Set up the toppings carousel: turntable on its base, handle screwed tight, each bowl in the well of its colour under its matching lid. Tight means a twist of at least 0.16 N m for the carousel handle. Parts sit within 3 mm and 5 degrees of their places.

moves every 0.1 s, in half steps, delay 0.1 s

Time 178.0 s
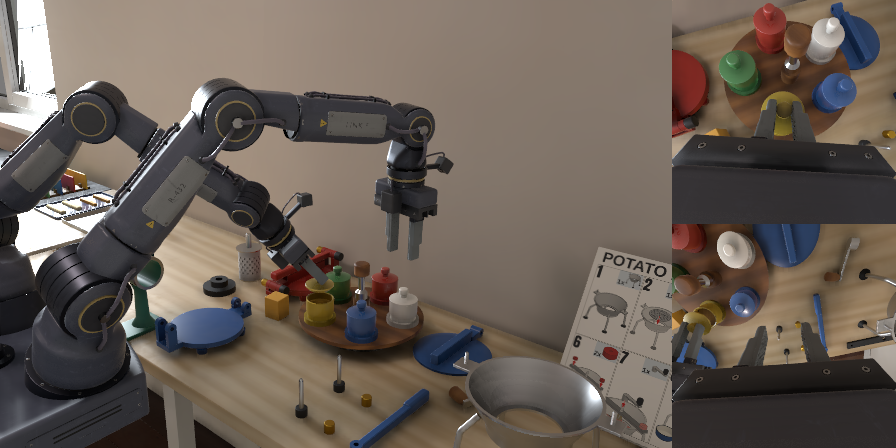C520 R533611513500600500562500422042e462542482 L496642548559577525540500408019e398551525

L496522499
L496518499
L497508500
L497502500
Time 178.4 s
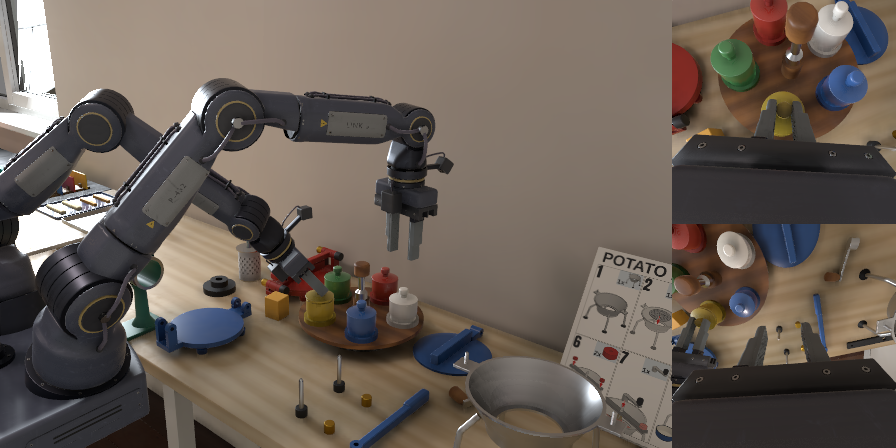C520 R533611513500600500562500422042e462542482 L496646548559577525540500408019e400553524

hold
hold
L497498500500500500524
hold
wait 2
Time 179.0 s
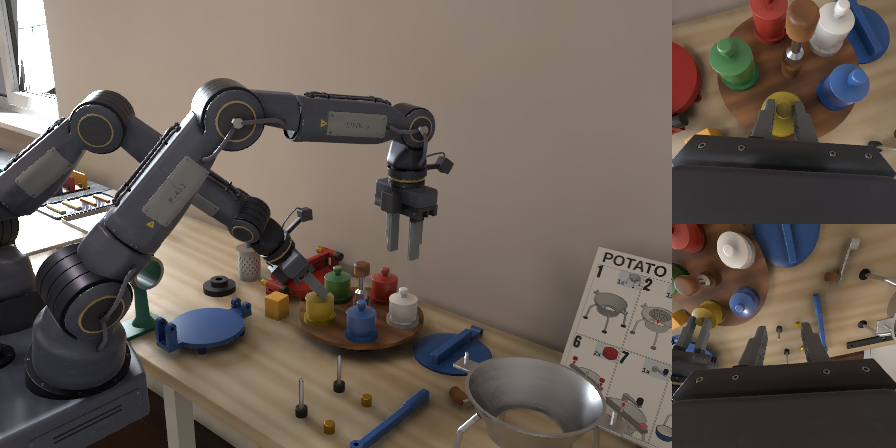C520 R533611513500600500562500422042e462542482 L496647548559577525540500408030e400554524

hold
hold
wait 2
L490468499
L480436499
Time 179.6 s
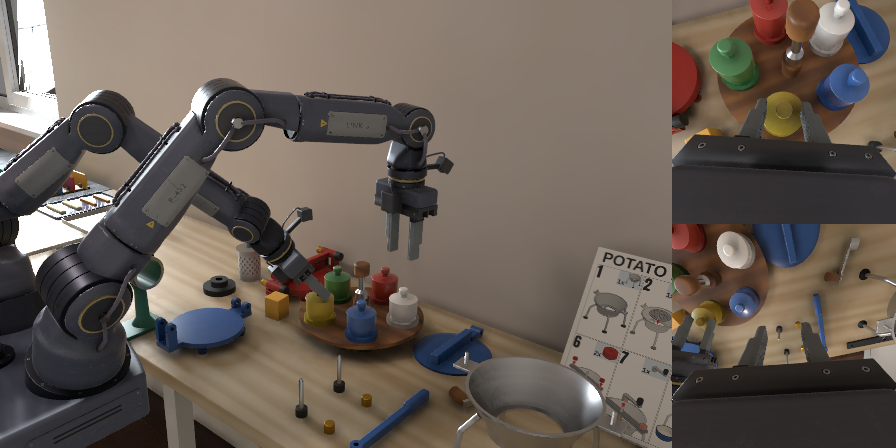C520 R533611513500600500562500422042e462542482 L496645548559577526540500408043e399552525

L454418495
L428424492e430432506
L412426489
L407428490
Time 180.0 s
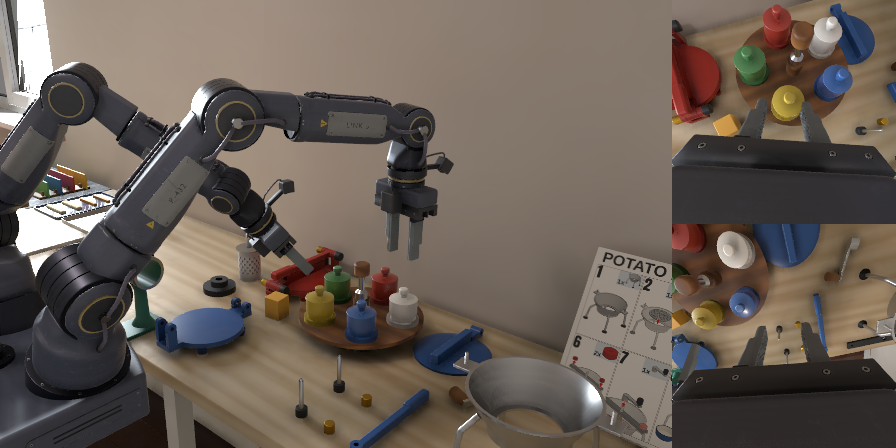C520 R533611513500600500562500422042e462542482 L483628547559576525539500408043e384538525

L410432492
L413434492
L427444494
L444456495
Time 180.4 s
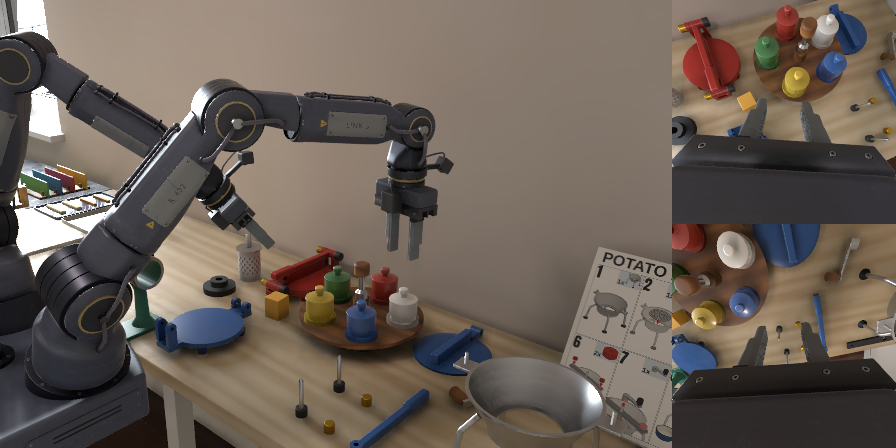C520 R533611513500600500562500422042e462542482 L467616545559576525539500408043e369529525

L470478498
hold
L497500500
hold
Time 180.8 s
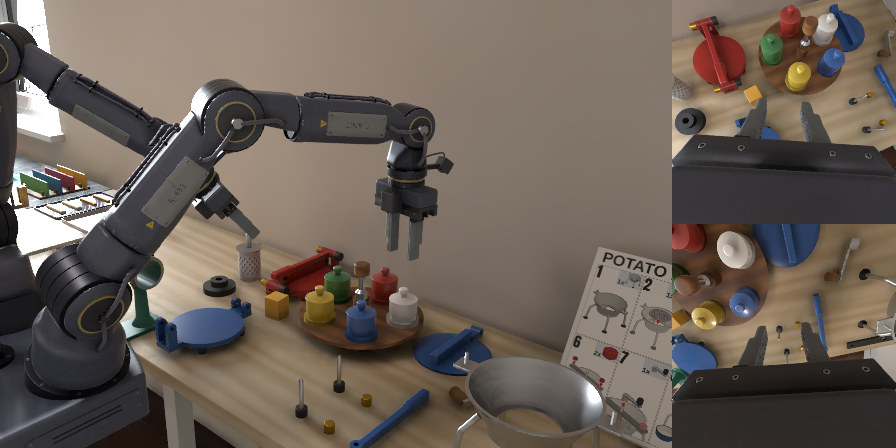C520 R533611513500600500562500422042e462542482 L462612545559577525540500408043e360525526

hold
hold
hold
hold
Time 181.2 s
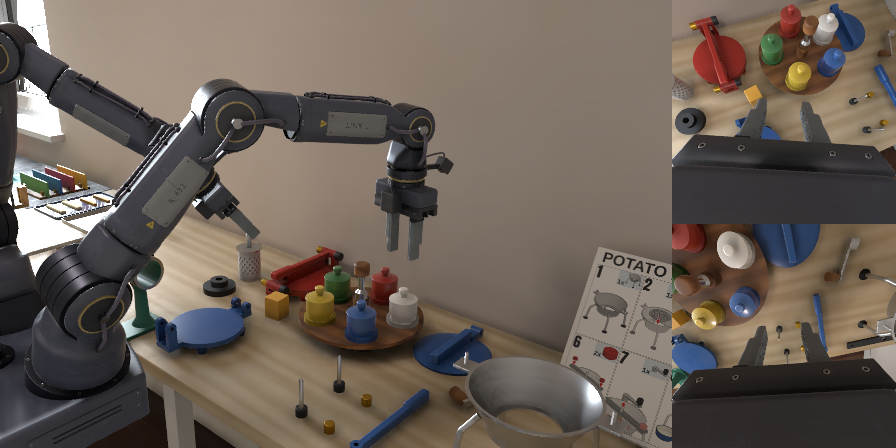C520 R533611513500600500562500422042e462542482 L462612545559577525540500408043e360525526

hold
hold
hold
hold
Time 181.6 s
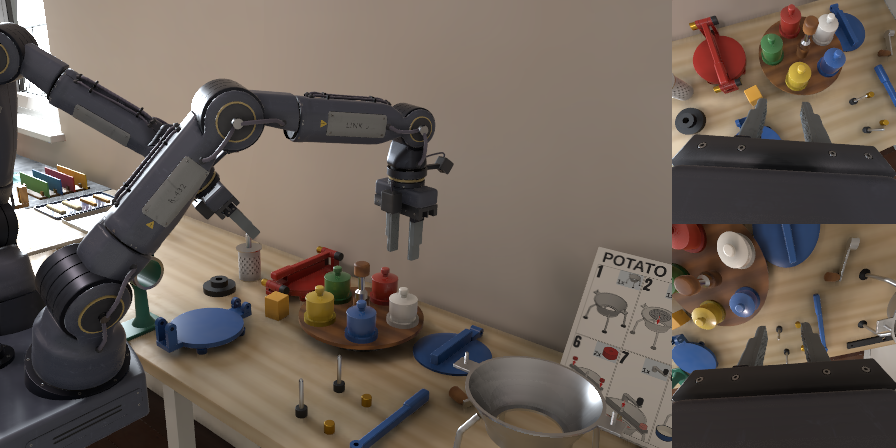C520 R533611513500600500562500422042e462542482 L462612545559577525540500408043e360525526

done
